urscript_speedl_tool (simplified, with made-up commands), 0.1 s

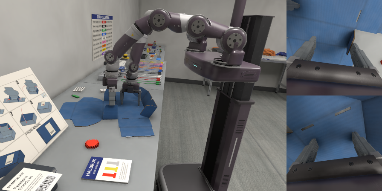R -48 463 1073, 0 100 0, 100 0 -4, 90. L -140 393 941, -1 100 0, 18 0 -98, 89. Base. Camera 478, 2 36 93, 100 -6 0

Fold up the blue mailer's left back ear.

right: speedl(in_tool([0.000, 0.000, 0.000, 0.01, -0.02, 0.00]), a=5)
right: rq_move(11)
left: speedl(in_tool([0.001, -0.068, 0.071, 0.00, 0.00, 0.00]), a=5)
left: rq_move(11)
set_base([0.000, 0.000, 0.00])
